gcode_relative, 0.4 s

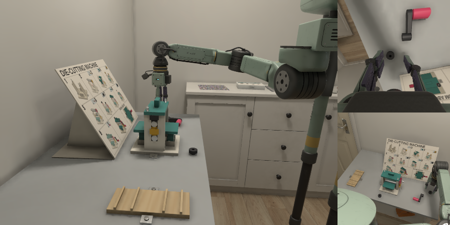R 727 -213 847, -1 1 -100, 5 100 1, 51. Base. Camera 452 811 1118, 21 -94 -28, -97 -23 2

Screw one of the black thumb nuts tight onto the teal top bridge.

G91 G1 X4.8 Y-10.3 Z-16.9 A0.1 B0.0 C2.8 S51.5
